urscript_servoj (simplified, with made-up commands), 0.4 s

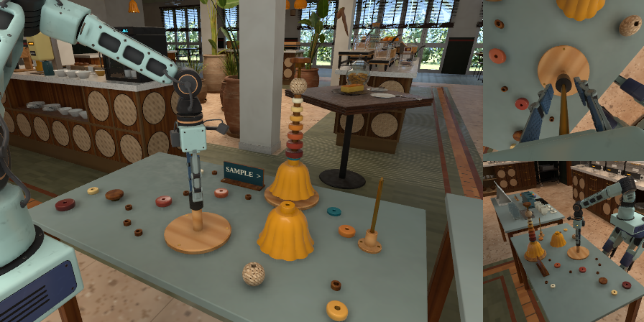R joints -46 55 -68 112 60 60 -6, 482 -30 144, 0 -1 -100, -70 -72 0, 52. Torso joints 331. Base. Camera -106 -493 524, 81 44 -38, 48 -88 0
servoj([-0.8008, 0.9539, -1.1849, 1.9493, 1.0547, 1.0434, -0.1089])
rq_move(158)
set_torso([0.331])
set_base([0.000, 0.000, 0.0000])

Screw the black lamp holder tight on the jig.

servoj([-0.7115, 0.8377, -1.0306, 1.9439, 0.9203, 0.9314, -0.9314])
set_torso([0.330])
set_base([0.000, 0.000, 0.0001])
